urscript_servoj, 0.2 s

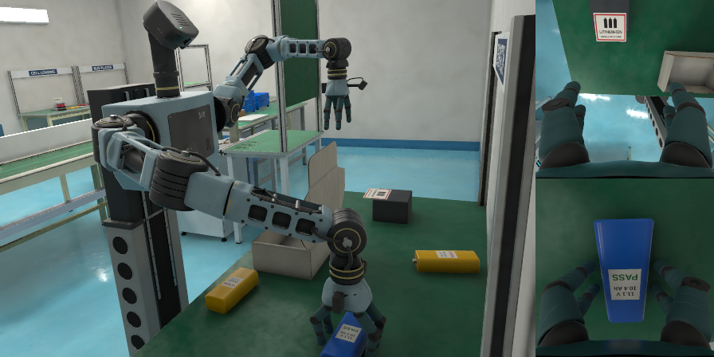R joints 83 30 -105 49 99 -71 24, 605 -281 24, 0 2 -100, 99 -11 0, 75, tips 19 -45 131, 19 45 131, -19 45 131, -19 -45 131. L joints -9 129 16 103 -52 86 -69, 420 358 321, 0 0 -100, 0 -100 0, 112, tips 19 66 131, 19 -66 131, -19 -66 131, -19 66 131. Torso joints 689. Base. Camera 771 -930 543, -41 87 -29, 91 41 -7
servoj([1.4424, 0.5235, -1.8350, 0.8481, 1.7263, -1.2411, 0.4207]) # right
rq_move(85) # right
set_thumb([0.019, -0.045, 0.131]) # right
set_index([0.019, 0.045, 0.131]) # right
set_middle([-0.019, 0.045, 0.131]) # right
set_ring([-0.019, -0.045, 0.131]) # right
servoj([-0.1538, 2.2467, 0.2851, 1.8064, -0.9025, 1.4933, -1.2086]) # left
rq_move(0) # left
set_thumb([0.019, 0.066, 0.131]) # left
set_index([0.019, -0.066, 0.131]) # left
set_middle([-0.019, -0.066, 0.131]) # left
set_ring([-0.019, 0.066, 0.131]) # left
set_torso([0.689])
set_base([0.000, 0.000, 0.0000])

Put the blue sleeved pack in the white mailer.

rq_move(110) # right
set_thumb([0.019, -0.041, 0.131]) # right
set_index([0.019, 0.039, 0.131]) # right
set_middle([-0.019, 0.039, 0.131]) # right
set_ring([-0.019, -0.039, 0.131]) # right
